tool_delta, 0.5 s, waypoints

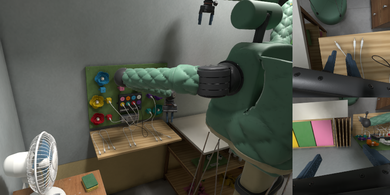R 447 23 1578, 0 100 0, -83 0 -56, 110. L 225 758 1365, 3 96 -28, -100 1 -9, 26. Base. Camera 906, 2 38 92, 100 -5 0

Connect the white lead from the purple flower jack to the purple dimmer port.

R500501500500500500500 L488497572530530434500 B500500500
